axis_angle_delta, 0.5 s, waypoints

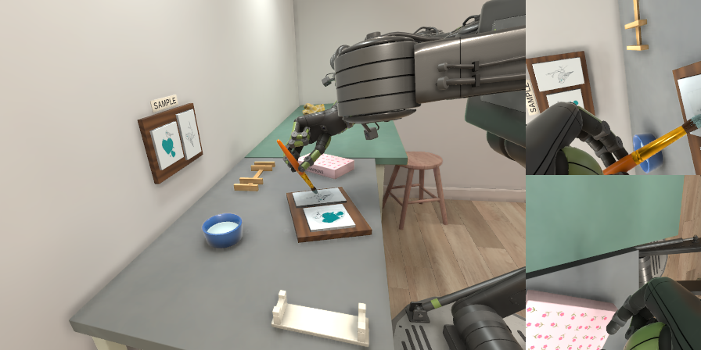R 362 -342 120, 50 64 -59, -71 -8 -70, 8, tips 15 30 125, 16 63 125, 7 44 75, -10 40 66, -22 39 59. L 469 -14 121, 43 70 -58, -85 52 0, 8, tips 15 -34 125, 24 -56 125, 6 -57 125, -10 -43 56, -22 -42 51. Base. Camera 433 568 341, 18 -91 -38, -98 -15 -11

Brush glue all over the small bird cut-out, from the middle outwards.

right position: 0.0 0.0 0.0; thumb: 0.0 0.0 0.0; index: 0.0 0.0 0.0; middle: 0.0 0.0 0.0; ring: 0.0 0.0 0.0; little: 0.0 0.0 0.0
left position: 3.0 0.2 -1.0; rotation: 0.58 0.19 0.79 0.3; gripper: 0.0; thumb: 0.3 -1.7 -0.6; index: -0.2 1.0 -0.4; middle: 0.0 0.6 -0.3; ring: 0.0 0.0 0.0; little: 0.0 0.0 0.0
base: 0.0 0.0 0.0
